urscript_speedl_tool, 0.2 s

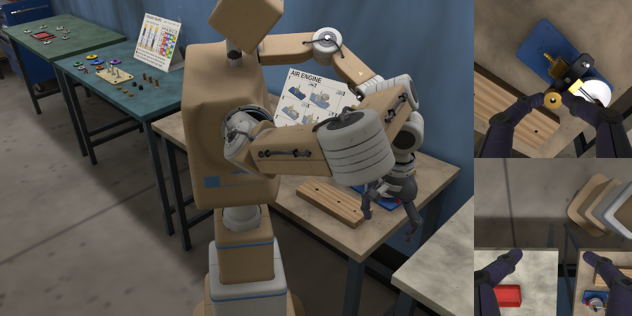R 285 638 669, 0 100 0, -63 0 77, 80, tips 0 -49 146, 0 48 147. L 387 836 1137, 0 100 0, 99 0 -17, 17, tips 0 17 145, 0 -17 146. Base. Camera 1794, -4 55 83, 100 7 0

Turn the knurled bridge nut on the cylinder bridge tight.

speedl(in_tool([0.001, -0.001, 0.001, 0.00, 0.00, 0.00]), a=5) # right
rq_move(92) # right
set_thumb([0.000, 0.000, 0.000]) # right
set_index([0.000, 0.000, 0.000]) # right
speedl(in_tool([0.001, 0.000, -0.004, 0.03, -0.01, 1.89]), a=5) # left
rq_move(250) # left
set_thumb([0.000, 0.000, 0.000]) # left
set_index([0.000, 0.000, 0.000]) # left
set_base([0.000, 0.000, 0.00])
